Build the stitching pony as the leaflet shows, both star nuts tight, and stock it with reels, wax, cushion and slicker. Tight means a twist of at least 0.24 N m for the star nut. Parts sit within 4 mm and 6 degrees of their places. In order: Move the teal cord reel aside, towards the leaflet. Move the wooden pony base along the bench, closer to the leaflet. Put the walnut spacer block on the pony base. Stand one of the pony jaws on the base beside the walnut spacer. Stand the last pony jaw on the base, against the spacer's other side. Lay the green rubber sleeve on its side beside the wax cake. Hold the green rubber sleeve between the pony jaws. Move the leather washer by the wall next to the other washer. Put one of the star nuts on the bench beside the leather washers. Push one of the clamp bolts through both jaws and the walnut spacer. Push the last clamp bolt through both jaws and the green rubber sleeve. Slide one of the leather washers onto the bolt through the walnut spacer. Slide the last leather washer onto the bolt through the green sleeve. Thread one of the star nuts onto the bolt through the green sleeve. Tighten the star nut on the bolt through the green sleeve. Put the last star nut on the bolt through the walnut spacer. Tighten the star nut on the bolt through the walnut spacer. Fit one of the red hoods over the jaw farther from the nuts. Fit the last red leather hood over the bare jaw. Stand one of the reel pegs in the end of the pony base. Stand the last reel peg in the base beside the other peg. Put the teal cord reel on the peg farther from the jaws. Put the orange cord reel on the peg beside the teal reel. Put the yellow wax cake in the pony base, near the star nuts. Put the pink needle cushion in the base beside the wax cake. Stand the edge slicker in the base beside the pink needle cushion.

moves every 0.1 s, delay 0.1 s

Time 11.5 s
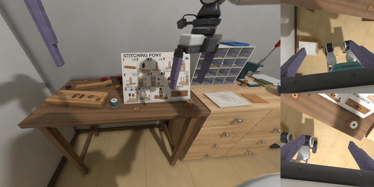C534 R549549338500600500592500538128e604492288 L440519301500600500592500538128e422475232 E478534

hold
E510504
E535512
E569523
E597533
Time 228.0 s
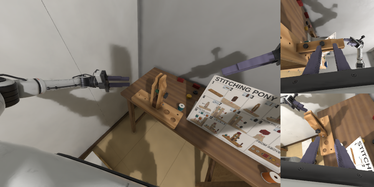C546 R587558334437570534575544549044e629511236 L487594362600501502501400500033e394554302 E515547

R501501500 L501500500 B529498434
R501500499500501500500 B531498429
B532498425
B533497423
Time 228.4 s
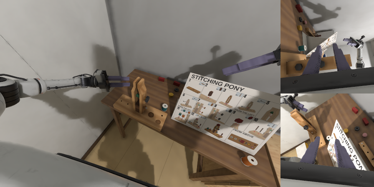C546 R587558334437570535575544549044e629511235 L487594362600501501501400500033e394554301 E515547

L500500500 B533497424
B532498426
B530498429
R499500500 B528498434
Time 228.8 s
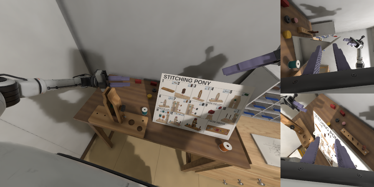C546 R587558334437569535575544549044e629511235 L487594362600501501501400500033e394554301 E515547

B526499441
B522499449
L499500500 B518499458
R499499499 B514499468
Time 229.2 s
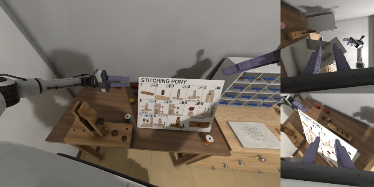C546 R587558334437569535575544549044e629511235 L487594362600501501501400500033e394554301 E515547

L498500499 B509500479
R498500500 B504500491
R498499500500499500500 B500500502
B499500512
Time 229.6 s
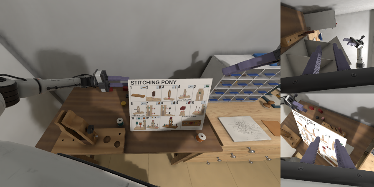C546 R587558334437569535575544549044e628511235 L487594361600501501501400500033e394554301 E515547

B498500521
R499501501 L499500501 B498500530
B498500538
R499500501 L499500500 B497500546
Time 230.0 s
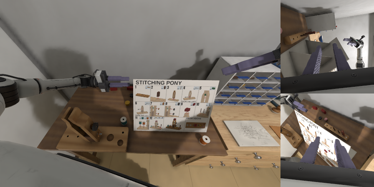C546 R586558334436569534575544549044e628511236 L486594362600501502501400500033e394554301 E515547

R499500501 L499500500 B497500553
B496500560
B496500566
B495500571
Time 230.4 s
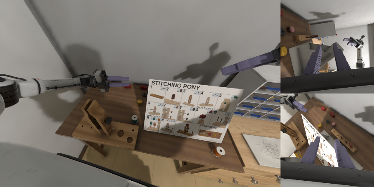C546 R586558334436569534575544549044e628511236 L486594362600501502501400500033e394554301 E515547

L499500500 B495500575
B495499578
R499500500500500500500 B495499579
B495500579
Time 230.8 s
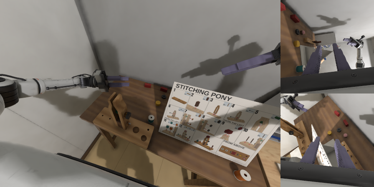C546 R586558334437569534575544549044e628511236 L486594362600501502501400500033e394554301 E515547

B495500579
B495500578
B495499575
R501500500 B495499570
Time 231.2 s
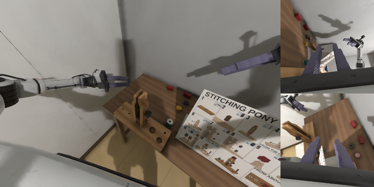C546 R586558334436569534575544550044e628511236 L486594362600501502501400500033e394554301 E515547

B495500565
B496500560
B497500554
R501500500 L501500500 B497500546
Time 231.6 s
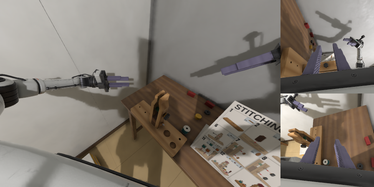C546 R586558334436570534575544550044e628511237 L486594362600501502501400500033e394554301 E515547

L502500500 B497500538
R501500499 B498500529
R501500499 B499500520
L501500500 B499500511
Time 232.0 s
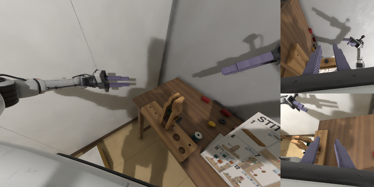C546 R586558334437570534575544550044e628511236 L486594362600501502501400500033e394554301 E515547

R501500499 L502500500
hold
hold
R500500501
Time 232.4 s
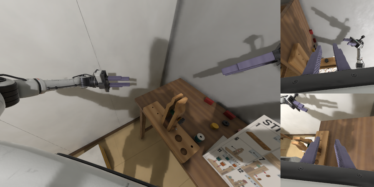C546 R586558334437569534575544549044e628512236 L487594362600501502501400500033e394554301 E515547

L499500500
hold
hold
hold
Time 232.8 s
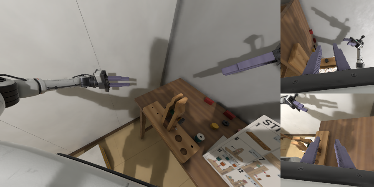C546 R586558334436569534575544549044e628511236 L486594362600501502501400500033e394554301 E515547

R498508498501496496507 L509506495499500502504
R496518496502492490500 L520513489497500505500
R493530494503486482500 L534521481494501509500
R491540492504480476500 L544528474492501513500
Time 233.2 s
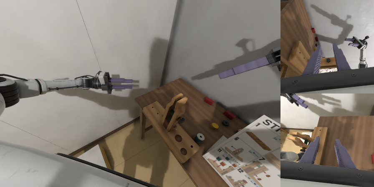C546 R585564333441575530574535557051e628511237 L493598358600507501507400503033e394554301 E515547

R490546491503476474500e492499518 L549532470492500514500
R490547490502475475500e490501522 L550533470492500515500
R491546490500474476500e488503525 L550533470491500515500
R491545490498473476500e484502529 L548531469492499514500e531491521
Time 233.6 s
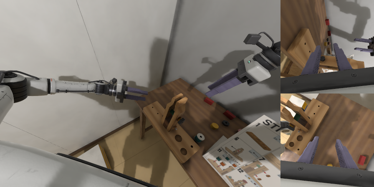C546 R581584329466592516556506583051e624510245 L515611345596528498527405516037e399552306 E515547

R491544491496472478500e478499533 L542528470493499513500e533490520
R491541491495473480500e477503533 L535522472495499511500e530492516
R493531493496480485500e484509525 L523512477497499506500e520495510
R496519495498487490500e490508516 L512503484
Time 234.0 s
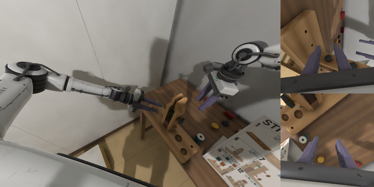C546 R577602325493600502518500598051e615511259 L532622332590543496543413525037e413550314 E515547

R498509497499494495500 L505500492
hold
hold
hold
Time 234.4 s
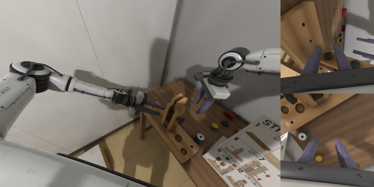C546 R576606324500600500510500599051e612513263 L534623329590544496543413525037e415550315 E515547

R500500500500500500500e502505500
Re507515499
R500500500e510523499
Re510526499
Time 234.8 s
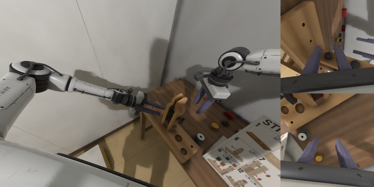C546 R576606324500600500510500599051e614516263 L534623329590544496543413525037e415550315 E515547

Re508526499
Re507525498
Re506526498
Re504525499
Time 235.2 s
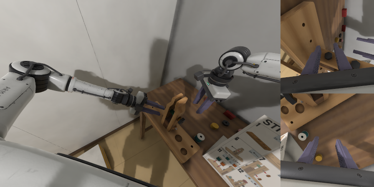C546 R576606324500600500510500599051e618527262 L534623329590544496543413525037e415549315 E515547

Re502526500 Le500499500
Re501525500 Le501500500
hold
L500500500
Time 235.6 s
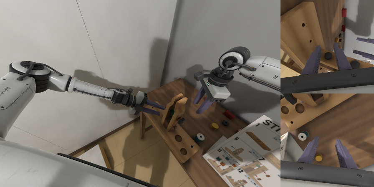C546 R576606324500600500510500599051e619539262 L534623329590544496543413525037e415550315 E515547

hold
R500500500
hold
R501501500500499500500
R508503499500494500500
R518507498500488500500
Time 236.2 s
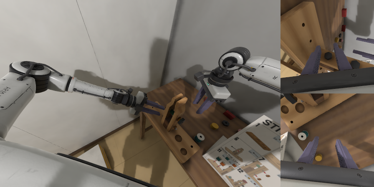C546 R577606324500600500508500600051e619540262 L534623329590544496543413525037e415550315 E515547

R532513497500478500500
R543517496500469500500
R549519495500465500500
R551520495500464500500
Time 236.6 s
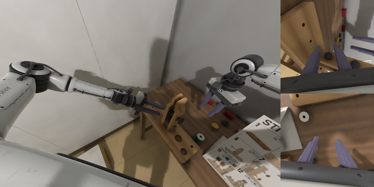C546 R592612322500600500471500596051e623542256 L534623329590544496543413525037e415550315 E515547

R551520495500464500500
R550520495500464500500
R550520495500464500500
R549520495500464500500
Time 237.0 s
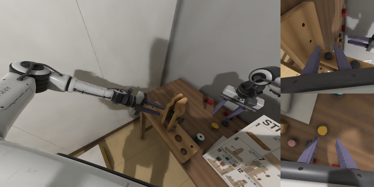C546 R615621320499600499426500567051e628545248 L534623329590544496543413525037e415550315 E515547

R543523496501469500500
R534525497501476499500
R519521499500486499500
R506515500500495499500
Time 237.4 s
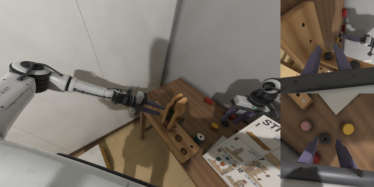C546 R632632318500600499405500531051e629548245 L534623329590544496543413525037e415550315 E515547

R500508500
hold
hold
hold
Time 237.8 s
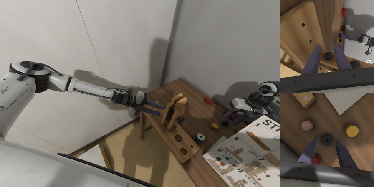C546 R632635318500600499404500529051e628550246 L534623329590544496543413525037e415550315 E515547

R500505501 L501501497
R501510502500501500500 L503501494
R500513501 L505501491500501500500
R500513500 L506500488
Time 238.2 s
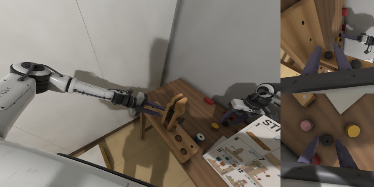C546 R632637319500600499405500530051e628551247 L535623328590544496543413525037e415550315 E515547

R500508500 L505500490
R500502500 L503500494
L502500497
hold
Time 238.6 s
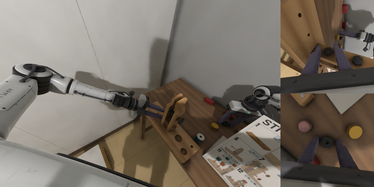C546 R632640319500600499405500530051e627553247 L537623324590544496543413525037e415552315 E515547

hold
hold
R500500500500501500460 L499500500500500500463
R500500500500501500460
R500500500500500500460 L500500500
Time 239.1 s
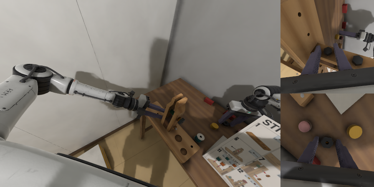C546 R632640319500600499405500531051e627552247 L537623324590544496543413525037e415552314 E515547

hold
hold
hold
hold
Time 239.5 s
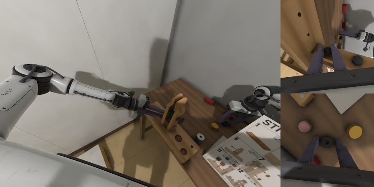C546 R632640319500600499405500530042e627553247 L537623324590544496543413525022e415552314 E515547

R500500500500500500465
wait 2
R500497500
R500492500
R497480501502499501500
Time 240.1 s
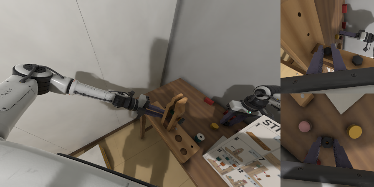C546 R632639319500600499405500530035e627552247 L537623324590544495543413525022e415552314 E515547

R492467502505498503500
R484456504510496505500
R476449506514494507500
R471446507517493509500
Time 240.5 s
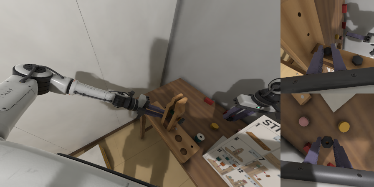C546 R627624320495599511404493525035e631547240 L537623324590544495543413525022e415552314 E515547

R469445507518492510500
R468445505518492509500
R466445504518493509500
R463448500517493508500
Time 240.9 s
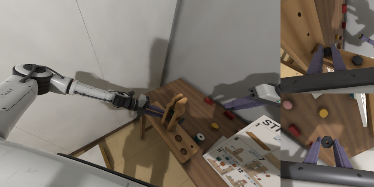C546 R613599323480591536404475510035e636543226 L537623324590544496543413525022e415552314 E515547

R460451496515493507500
R457459490516494507500
R453471483517495507500
R454492477519495506500
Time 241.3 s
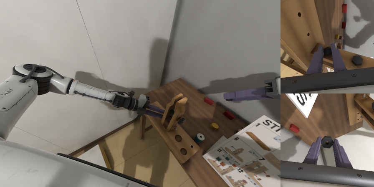C546 R595579319468577555406466494035e637540213 L537623324590544495543413525022e415552314 E515547

R459516474522495506500
R465532473522496506500
R471540474521496505500e491495466 Le500499500
R479535479517497504500e496499483
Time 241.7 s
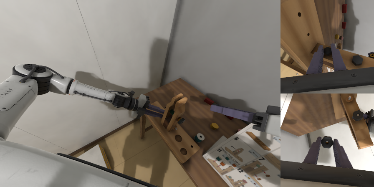C546 R578587308459553574410463476035e634537192 L537623324590544496543413525022e415552315 E515547

R488521487510498502500e499501493
R492512492505499501500e499506497 Le501500500
R494509495503499501500e498511495 Le501499500
R494508495503499501500e498512495 Le502499500
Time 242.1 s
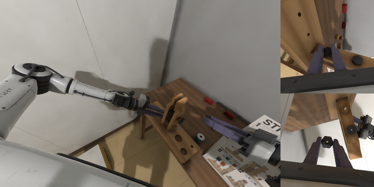C546 R573595303455540580412465468035e633538187 L537623324590544495543413525022e415551315 E515547

R495510495504499501500e497510496
R495509495504499501500
R494509494503499501500
R495509495503500501500
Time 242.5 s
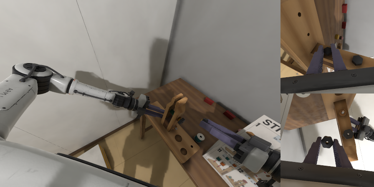C546 R571599300453535581413465465035e632542185 L537623324590544495543413525022e415551315 E515547

R496509495504500501500e503499508
R493513493506499501500
R486525486511498502500
R482533480515498503500e510512559
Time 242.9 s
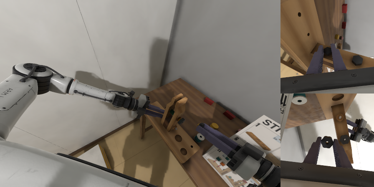C546 R568605297452526584414467461035e634542189 L537623324590544496543413525022e415551315 E515547

R481537478517498503500e505530567
R479536478517497503500e496544565
R482523487512498503500e491539542
R488510498505500502500e493522518
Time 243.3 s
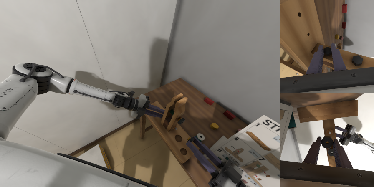C546 R559620288448504585417474450035e635554216 L537623324590544495543413525022e415551315 E515547

R495503502e497508505
R499501501500500500500
hold
hold
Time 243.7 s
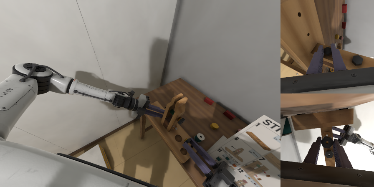C546 R557622288448501586417474450035e634560221 L537623324590544496543413525022e415551315 E515547

R498499504
R495499508e498505500
R492500514e497508501
R490500518e497508503
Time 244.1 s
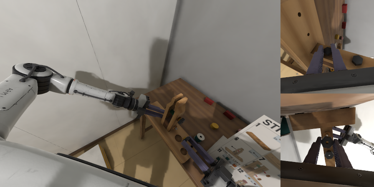C546 R556622291448500586417474450035e633560221 L537623324590544496543413525022e415551315 E515547

R489499518e497508503
R490500516e497508501
R493500511e498506500
R496500507e499504500
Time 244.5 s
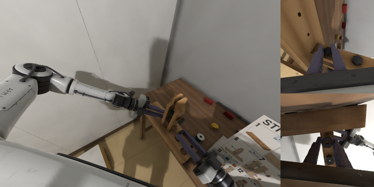C546 R551622299448501586417474450035e632564222 L537623324590544496543413525022e415551315 E515547

R497500505e499503500
R497500504
R497500505
R497500506
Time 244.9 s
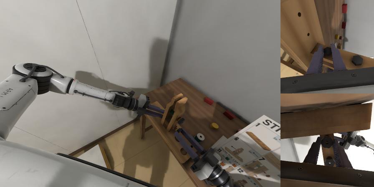C546 R550622301448501586417474450035e631566223 L537623324590544495543413525022e415551315 E515547

R497500505
R498500503
hold
R500499501
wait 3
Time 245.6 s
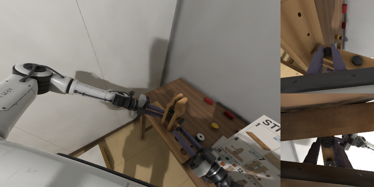C546 R549622302448501586417474450035e631566224 L537623324590544496543413525022e415551315 E515547

R499499501488500521500
R499499501476500542500
R499499501472501548500
R500499501473500545500e499499506
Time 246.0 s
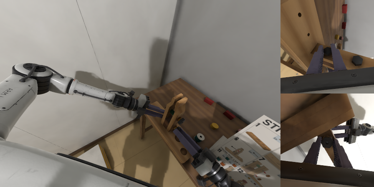C546 R549622303448501585436433462035e631566224 L537623324590544496543413525022e415551315 E515547

R500499501483500529500
hold
hold
hold
